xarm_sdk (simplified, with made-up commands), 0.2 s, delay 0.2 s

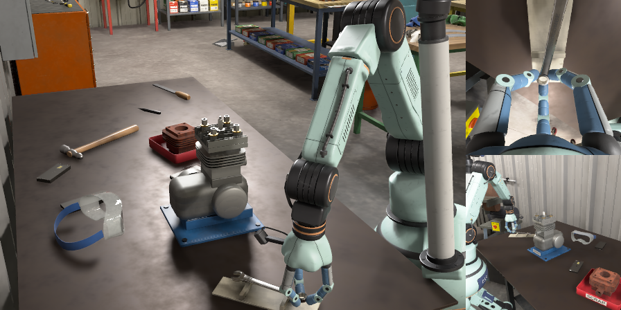R 136 424 37, 2 -1 -100, -53 -85 0, 15, tips 0 -16 146, 14 8 146, -12 7 145. Base. Camera -22 1242 711, 32 -86 -41, -94 -34 0
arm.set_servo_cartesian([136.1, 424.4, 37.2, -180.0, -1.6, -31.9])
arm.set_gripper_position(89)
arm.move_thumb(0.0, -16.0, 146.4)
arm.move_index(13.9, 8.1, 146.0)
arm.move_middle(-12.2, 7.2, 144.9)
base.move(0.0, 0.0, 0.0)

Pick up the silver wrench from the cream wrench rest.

arm.set_servo_cartesian([136.1, 424.5, 42.1, -179.9, -1.7, -31.9])
arm.set_gripper_position(2)
arm.move_thumb(0.0, -1.7, 139.1)
arm.move_index(-2.3, -3.1, 135.3)
arm.move_middle(0.6, -0.7, 138.3)
base.move(0.0, -0.1, 0.0)
